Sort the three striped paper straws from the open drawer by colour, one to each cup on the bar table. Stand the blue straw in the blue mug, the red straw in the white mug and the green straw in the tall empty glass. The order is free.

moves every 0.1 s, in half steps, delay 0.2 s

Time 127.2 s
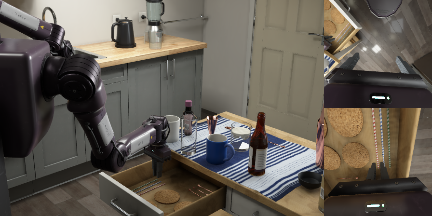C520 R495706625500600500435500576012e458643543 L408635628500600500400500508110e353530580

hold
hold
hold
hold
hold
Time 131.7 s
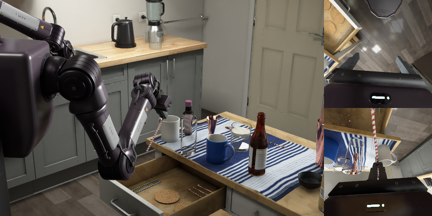C520 R502647642533576556414500551005e464645532 L408635628500600500400500508110e354530580

R512420553531484486500
R515424562531484486500
R517430572532482488500
R521440579531484490500
R521454586527486492500
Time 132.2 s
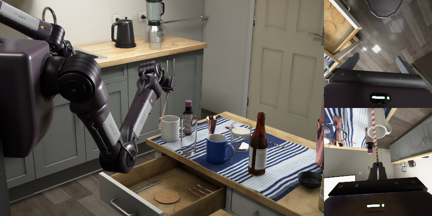C520 R506625658531552579407500536005e465643539 L408635628500600500400500508110e354530580

R518468576521490493500
R514484558515494495500
R509492535510496497500
R502496512
R498498501502500499500
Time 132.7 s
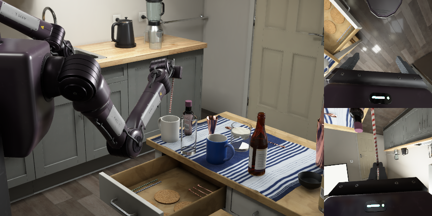C520 R512616678525534591404500527005e469636551 L408635628500600500400500508110e353530580

hold
hold
R497518499496500501500
R497540499492500502500
R497556499490500501500
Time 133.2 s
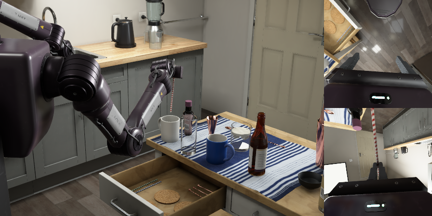C520 R512616679525532591403500526005e469635551 L408635628500600500400500508110e353530580

R497564499488500502500
R497568499487500504500
R498568501487500504500
R498560501488500502500
R497550499490500501500
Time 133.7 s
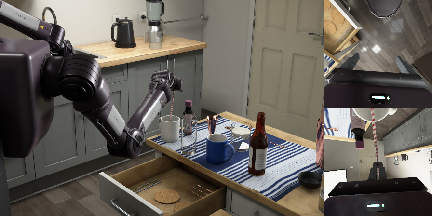C520 R512633679523543587403500526005e469636550 L408635628500600500400500508110e353530580

R497542497492500502500
R497534497492500502500
R497524499494500502500
R499516498496500501500
hold
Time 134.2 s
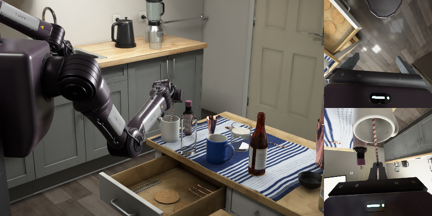C520 R512646680522551583403500526005e469636550 L408635628500600500400500508110e353530580

hold
R497496497
hold
hold
hold
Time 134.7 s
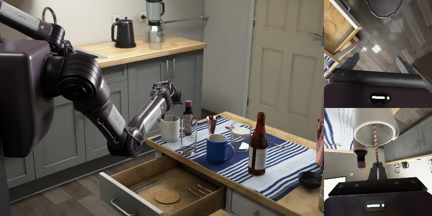C520 R512648680522552583403500526005e469636551 L408635628500600500400500508110e353530580

R497498499500500500517
hold
hold
hold
hold
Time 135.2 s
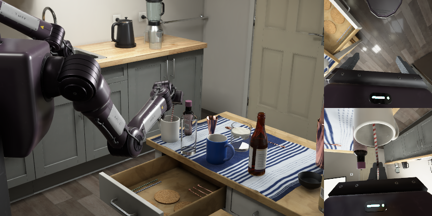C520 R512648680522552583403500526005e469636551 L408635628500600500400500508110e353530580

hold
hold
hold
hold
hold
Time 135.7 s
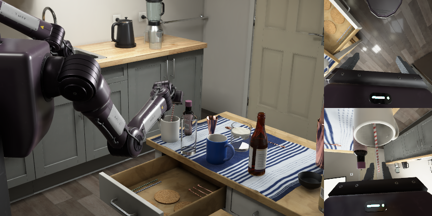C520 R512648680522552583403500526022e469636551 L408635628500600500400500508110e353530580

R492490473492504501500
R484484450484510503500
R477492434479514507500
R470504426474516510500
R466520425470516512500
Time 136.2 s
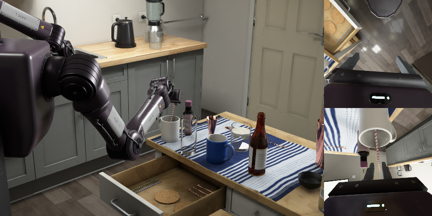C520 R510646673525558577405500531022e469637548 L408635628500600500400500508110e353530580

R465534429470516512491
R464550434471516513500
R463558436471518513500
R461564437471518513500
R462564439473516515500
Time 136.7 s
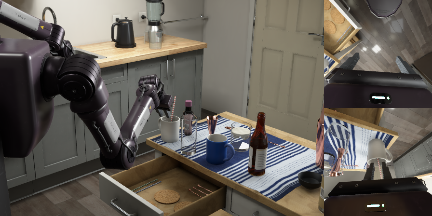C520 R501656655527579555411500545022e464642542 L408635628500600500400500508110e353530580

R464568444474516517500
R465572450474516517500
R472576458474516517500
R479580467474518519500
R485588478477518520500
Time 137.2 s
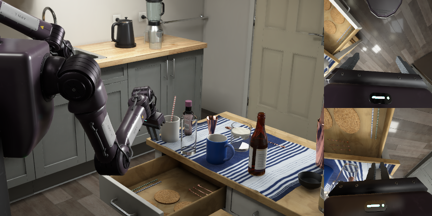C520 R492675640521593529419500558013e461644538 L408635628500600500400500508110e354530580

R492592488479516519500
R493588492481514519500
R494578494482514516500
R494560494485510513500
R494540495492506509500
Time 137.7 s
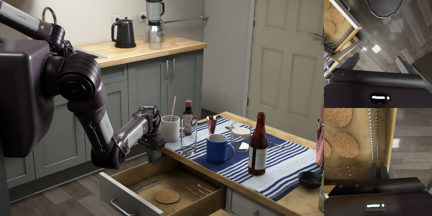C520 R490700636506600506429500570013e457642545 L408635628500600500400500508110e354530580

R494520495497504505500
hold
hold
hold
R499516498499498498500
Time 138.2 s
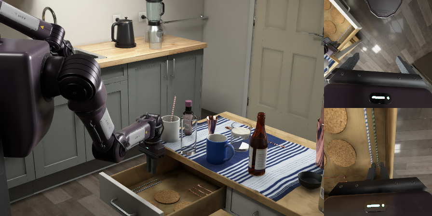C520 R489708635500600500432500574013e457640550 L408635628500600500400500508110e353530580

R501532497
R501538497
R499536498
R497528499
R497518497
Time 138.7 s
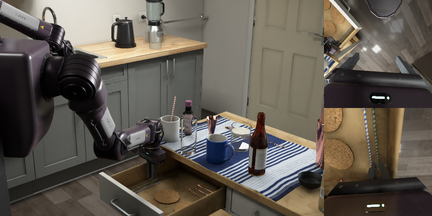C520 R489715635500600500432500573013e458639552 L408635628500600500400500508110e353530580

R499506498
R499500496
hold
hold
R497496499500500500497
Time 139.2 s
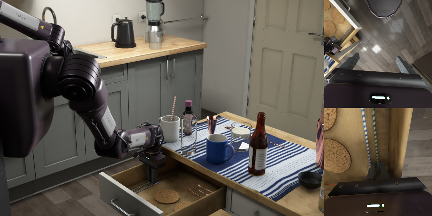C520 R489719635500600500432500573013e459638553 L408635628500600500400500508110e353530580

hold
hold
R499498496500500500497
hold
R497498499500500500497
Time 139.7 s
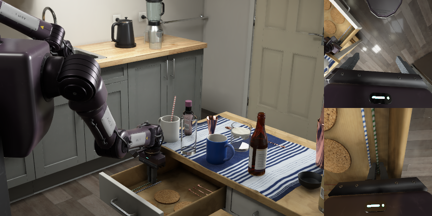C520 R489719635500600500432500573006e459638553 L408635628500600500400500508110e353530580

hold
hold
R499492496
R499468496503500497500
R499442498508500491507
